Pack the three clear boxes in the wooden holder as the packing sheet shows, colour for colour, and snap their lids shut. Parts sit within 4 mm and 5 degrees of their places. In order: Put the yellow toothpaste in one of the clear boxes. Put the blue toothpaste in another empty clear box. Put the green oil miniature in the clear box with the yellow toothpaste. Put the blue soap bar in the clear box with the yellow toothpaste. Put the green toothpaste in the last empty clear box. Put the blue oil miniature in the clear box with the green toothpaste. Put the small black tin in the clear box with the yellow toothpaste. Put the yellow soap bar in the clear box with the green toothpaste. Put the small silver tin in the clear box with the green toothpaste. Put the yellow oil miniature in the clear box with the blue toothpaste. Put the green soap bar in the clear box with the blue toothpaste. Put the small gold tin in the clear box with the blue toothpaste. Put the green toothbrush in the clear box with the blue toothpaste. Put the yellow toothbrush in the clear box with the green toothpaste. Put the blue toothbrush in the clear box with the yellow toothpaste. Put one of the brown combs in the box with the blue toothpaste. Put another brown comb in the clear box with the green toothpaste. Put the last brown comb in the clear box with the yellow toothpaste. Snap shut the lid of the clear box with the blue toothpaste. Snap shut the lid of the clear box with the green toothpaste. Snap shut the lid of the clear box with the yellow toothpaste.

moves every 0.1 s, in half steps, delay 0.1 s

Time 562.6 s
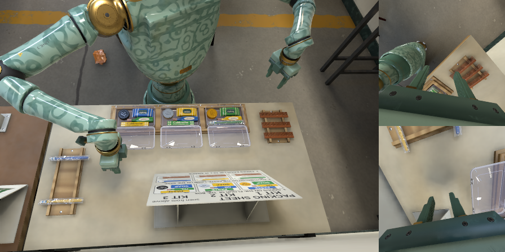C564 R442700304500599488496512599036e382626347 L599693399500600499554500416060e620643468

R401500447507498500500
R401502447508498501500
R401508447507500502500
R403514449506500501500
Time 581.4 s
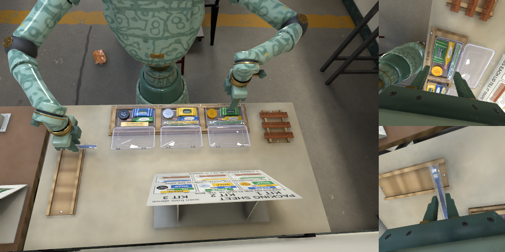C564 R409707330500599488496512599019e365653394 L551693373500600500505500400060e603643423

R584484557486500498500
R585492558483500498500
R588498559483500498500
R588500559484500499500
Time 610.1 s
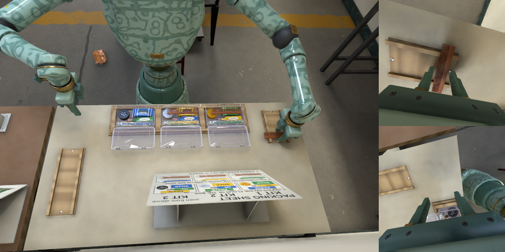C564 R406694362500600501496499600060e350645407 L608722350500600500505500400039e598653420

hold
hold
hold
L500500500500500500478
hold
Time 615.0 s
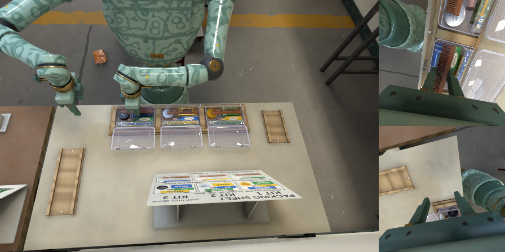C564 R406694362500600501496499600060e350645407 L457713370501600500504500400027e527661387

L500524500
L500510500500500500510
L501502502500500500504
L501496502
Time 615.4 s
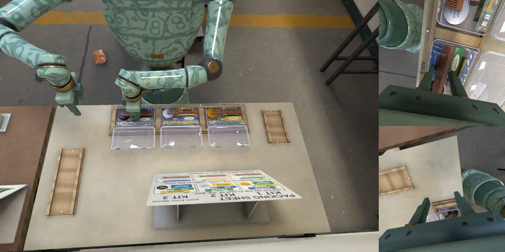C564 R406694362500600501496499600060e350645407 L457717369501600500504500400031e527663388

L500484500
L499472496e501490494
L501478474e495490496
L502490456
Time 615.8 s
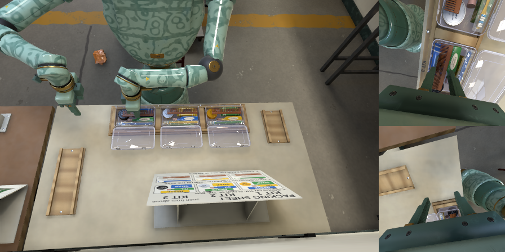C564 R406694362500600501496499600060e350645407 L458713367501600500504500400031e526661387

L502498466
L500498487
hold
L501498502498500501469
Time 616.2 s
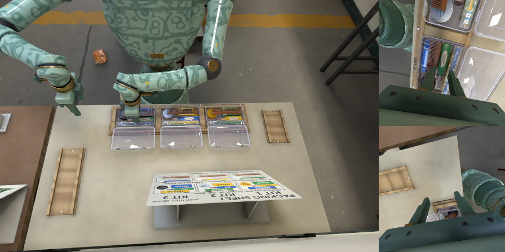C564 R406694362500600501496499600060e350645407 L458713363501600500504500400031e525660387

hold
hold
hold
L500502500
L500516500
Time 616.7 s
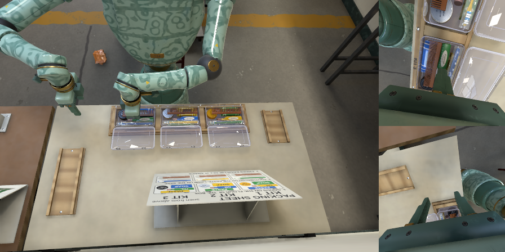C564 R406694362500600501496499600060e350645407 L458713363500600499504499400000e526660387

L500526503
L499520511
L499508518
L501500514
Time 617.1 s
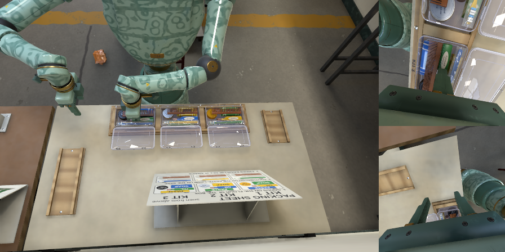C564 R406694362500600501496499600060e350645407 L457717364500600499504499400000e525662388

L500498507
L500492500
L499486496
L499488496
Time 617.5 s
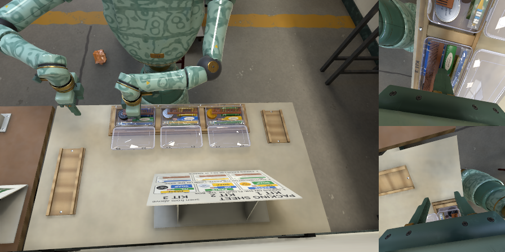C564 R406694362500600501496499600060e350645407 L458716365500600499504499400000e526662388

hold
hold
L498480501
L504460502503496500500
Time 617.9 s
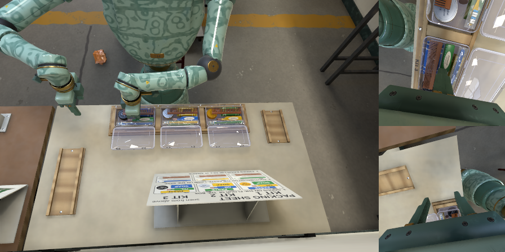C564 R406694362500600501496499600060e350645407 L457715365500600499504499400000e526661387

L535444496508480501500
L570440486512466503500
L594444481515458503500
L603454479515456503540
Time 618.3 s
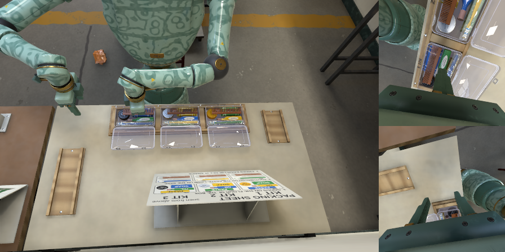C564 R406694362500600501496499600060e350645407 L467703363498600505521505402000e538654383

L604470478516456505540e596482504
L607482479516456505540e596492517
L610492476515456506540e593496527
L610496476514456509540e590496535
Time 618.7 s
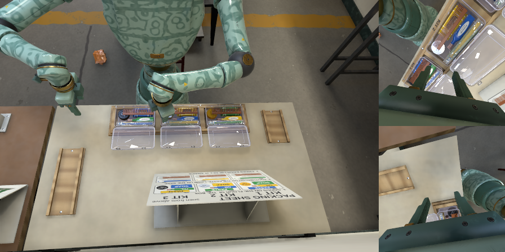C564 R406694362500600501496499600060e350645407 L489697358491599514550517415068e559651386

L607500476513458510523e585498538
L607498476513458510500e579498540
L606498474511456511500
L607498471509456511500
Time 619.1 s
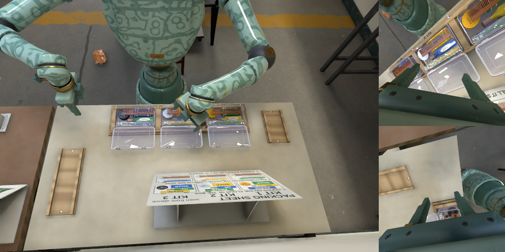C564 R406694362500600501496499600060e350645407 L509697353480596519570527434104e573651392

L606500474509458511500
L606498474507458512500
L607498471505458514500
L605500470504458515500
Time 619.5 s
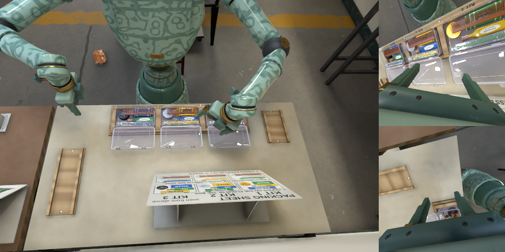C564 R406694362500600501496499600060e350645407 L535696346464592515585539465104e588649404

L605502470504456515500
L604504471503458513500
L589504475501464512500
L568502481500472510500
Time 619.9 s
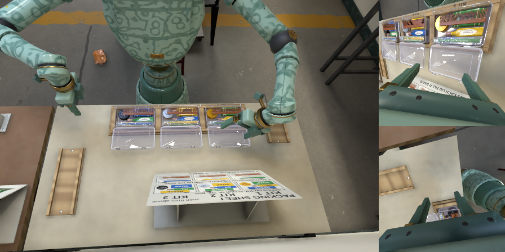C564 R406694362500600501496499600060e350645407 L557697340451587504587549493104e593648409

L543502487499482506500
L524502495498490501500
L510500497
L504498499500498500500
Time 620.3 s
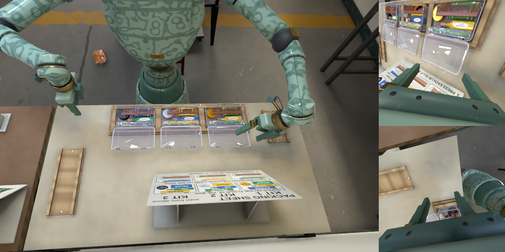C564 R406694362500600501496499600060e350645407 L565698337447585498585553503104e594648410

L500498500
hold
hold
L493518498
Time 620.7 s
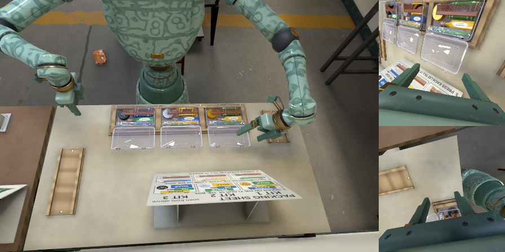C564 R406694362500600501496499600060e350645407 L566698337447585498585553504104e594648411

L486536495
L480544497
L480540500
L476534498
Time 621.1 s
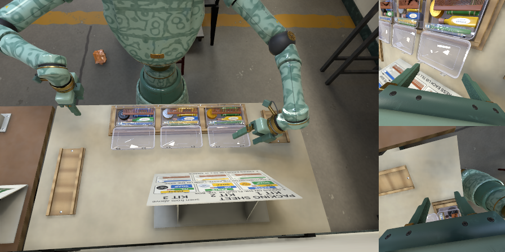C564 R406694362500600501496499600060e350645407 L562706336447585498585553504104e591651409

L474524499
L482498503
L493472508
L499448516
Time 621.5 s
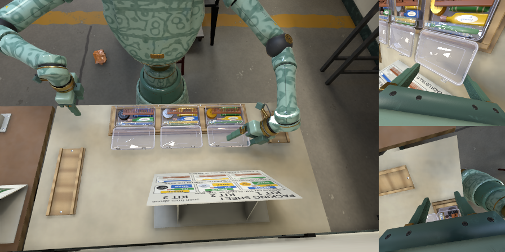C564 R406694362500600501496499600060e350645407 L559706337447585498585553504104e591652410

L499438526
L498438540
L497444552
L497454565
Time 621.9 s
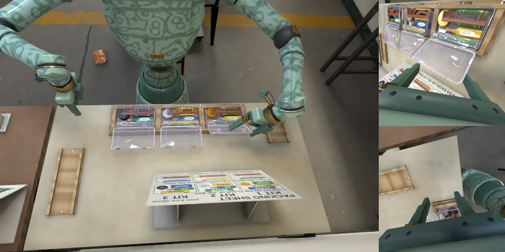C564 R406694362500600501496499600060e350645407 L558694344448585497585552504104e599646417

L496466574
L496480576
L497498578503500498472
L501518580503500480500
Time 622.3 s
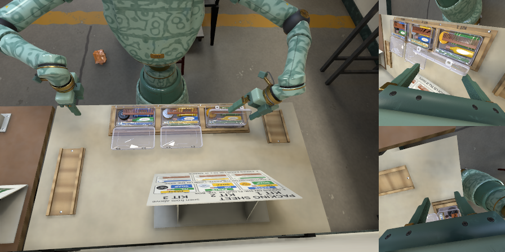C564 R406694362500600501496499600060e350645407 L558690360449586497586551505097e607641431

L499536581504502462500
L486554574506502452500
L472564559505500451500
L462568542504500449500
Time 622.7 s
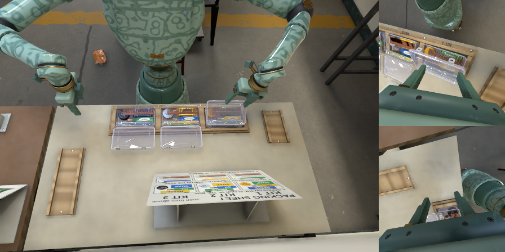C564 R406694362500600501496499600060e350645407 L555700375478598500597522505076e608640434

L459564529502500453500
L471548515500500470500
L489532506
L500522503502500499500
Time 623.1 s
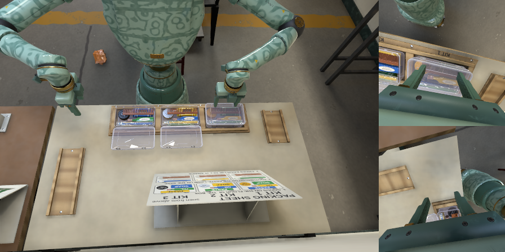C564 R406694362500600501495499600060e350645407 L549711379501600500600499505076e603648426

L501518502
L500510500
L500504500
L500486500
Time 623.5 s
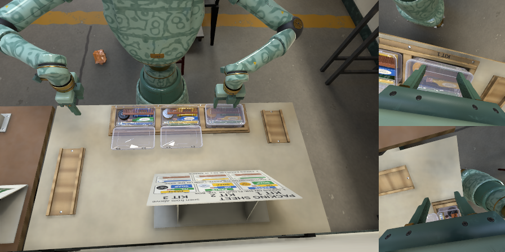C564 R406694363500600501496499600060e350645407 L549712379500600500600500505075e602649427

L500470500
L500472500
L500488503
hold
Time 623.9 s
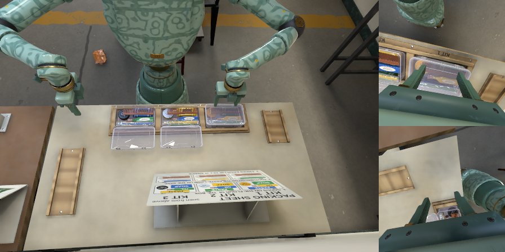C564 R406694362500600501496499600060e350645407 L549708379501600500600499505076e603647426

hold
L477474467498500514500
L453450435498500527528
L441446417499500531500
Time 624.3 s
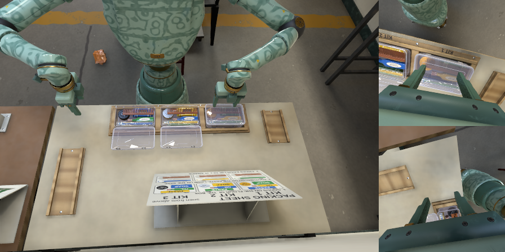C564 R406693363500600501496499600060e350645407 L545703372491600500599509505083e601647422

L440456415497500532500
L437472412497500532500
L436486410497500532500e448534449
L434498407496500534500
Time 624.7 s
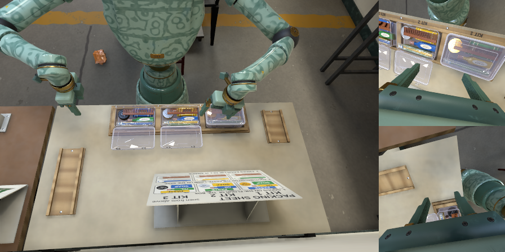C564 R406693362499600501496499600060e350645407 L531697353468595499595532505104e593651411

L437502412497500532500
L450502428497500525500
L463502445496500518500
L476502465497500512500
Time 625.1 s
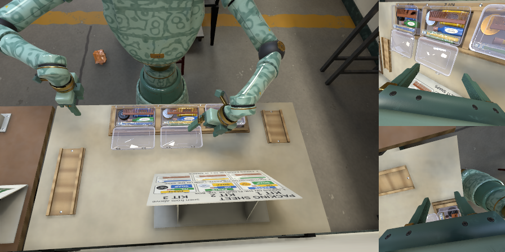C564 R406694362500600501496499600060e350645407 L520697338450587499587550504104e581656402

L485502481498498507500
L496502491498498504500
hold
hold
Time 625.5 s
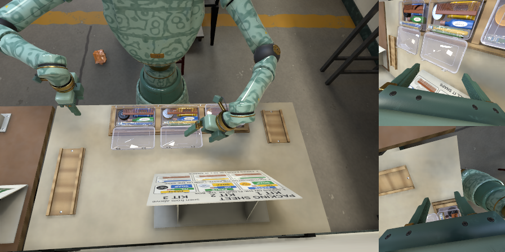C564 R406694362500600501496499600060e350645407 L518698335447585498585553504104e579657401

hold
hold
L491518502
L483538501
L479546499
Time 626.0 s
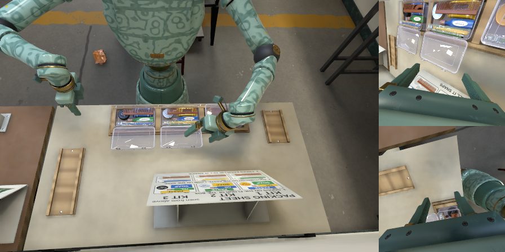C564 R406694362500600501496499600060e350645407 L517700335447585498585553504104e577659401

L479540499
L476534501
L476524501499500498500
L482498503
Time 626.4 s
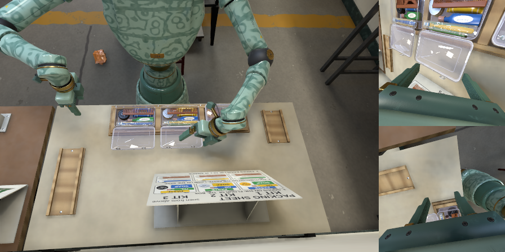C564 R406694362500600501496499600060e350645407 L512709335447585498585553504104e573663400

L495472506
L499450516
L498438527
L498436540
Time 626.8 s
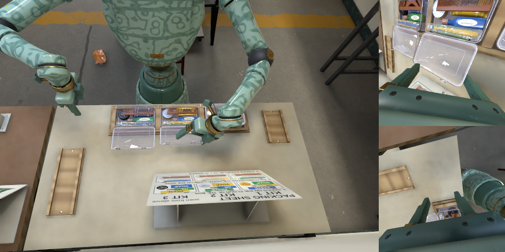C564 R406694362500600501496499600060e350645407 L511702337448585497585552504104e577659401

L497444552
L497454565
L496466574
L496482576
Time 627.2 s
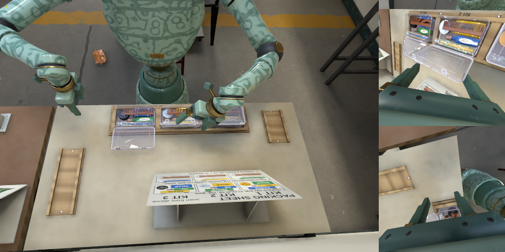C564 R406694362500600501496499600060e350645407 L510691349448585497585552504104e586656406

L497496575503500498472e527502532
L500518578504500479500
L499536581504502462500
L488552573504502452500
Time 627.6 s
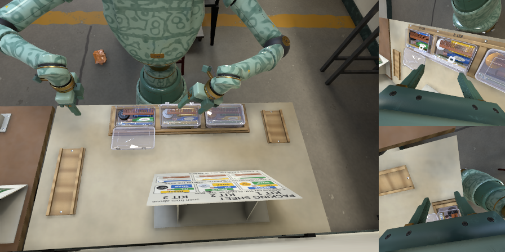C564 R406694362500600501496499600060e350645407 L510692365457590498590544505076e590655409

L472562559504500449500
L462566542503500448500
L459564529504500452500
L472550516501500469500
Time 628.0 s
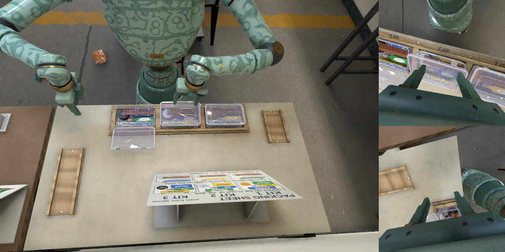C564 R406694362499600501496499600060e350645407 L504706376492600500600508505076e574656396

L489532506e472520493
L501522502
L501518502
L500510500
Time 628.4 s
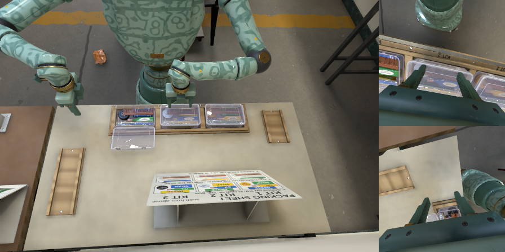C564 R406693362500600501496499600060e350645407 L502712378501600500600499505076e571659396

L500504500
L500488500
L500470500
L500472500
